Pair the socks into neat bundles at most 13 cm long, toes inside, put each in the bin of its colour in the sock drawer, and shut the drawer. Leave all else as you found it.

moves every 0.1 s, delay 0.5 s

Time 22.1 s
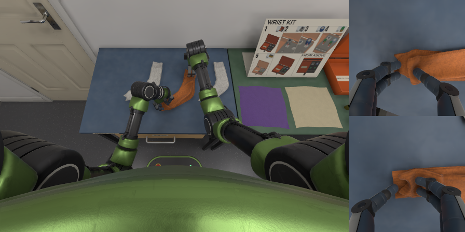C569 R532686395500600495495495400034t500474645i512525646m488526646e550640296 L493686340505600503588494548028t500523645i512478646m488478646e450654251 E500569

hold
hold
R520499491501504501500 L497517502500502500500
R539499483502508501500 L494533504500503500500
R556500477503511501500 L494541504500503500500
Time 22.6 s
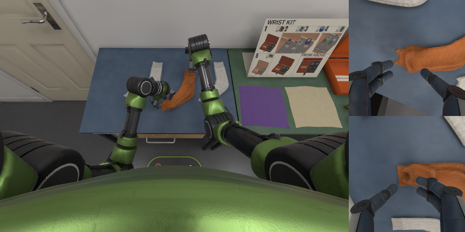C569 R532674396499600504495504400035t500474645i512525646m488525646e550641294 L494676341508600505587491548052t500535645i512466646m488466646e451654253 E500569

R561499474504512500500 L496536502500502500500t500496500i500504500m500504500
R562499474504512500500 L499523501t500495500i500505500m500505500
R562500473504512500500 L501512500
R562500474503512500500 L503504501t500495500i500505500m500505500
R559500475503512500500 L503502501t500495500i500505500m500505500
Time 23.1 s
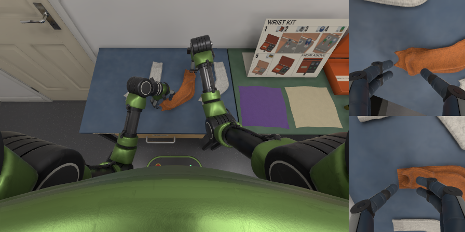C569 R536674394498600505492504400035t500474645i512525646m488525646e552643292 L493680341508600504588491547052t500535645i512466646m488466646e451654252 E500569

R543500482502509499500 L503502501t500495500
L503502501t500495500i500504500m500504500
L503502501t500495500i500504500m500504500
L503502501t500495500i500504500m500504500
L503502500t500495500i500504500m500504500
